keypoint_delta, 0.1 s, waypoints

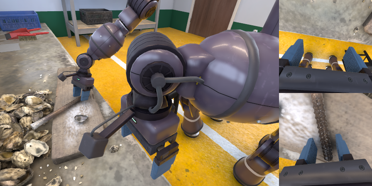R -260 457 620, -19 94 -29, -84 0 55, 45. L 24 257 192, 0 100 1, -56 0 83, 94. Camera 517, 3 56 83, 100 -6 0

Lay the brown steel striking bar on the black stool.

R501508499500500501500500501 L500500501500500498500500498
